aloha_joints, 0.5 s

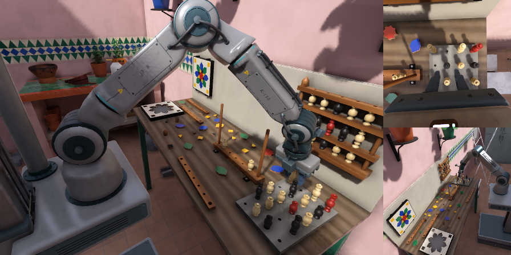R joints 17 45 -23 94 48 35 -66, 599 -297 119, 33 -1 -94, -4 -100 -1, 35. Torso joints 557. Base. Camera 48 -505 564, 50 73 -48, 83 -56 1
[0.290, 0.784, -0.393, 1.649, 0.836, 0.605, -1.160, 0.32, 0.557, 0.000, 0.000, 0.000]

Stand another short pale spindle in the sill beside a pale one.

[0.334, 0.870, -0.422, 1.504, 0.823, 0.651, -1.083, 0.32, 0.557, 0.000, 0.000, 0.000]
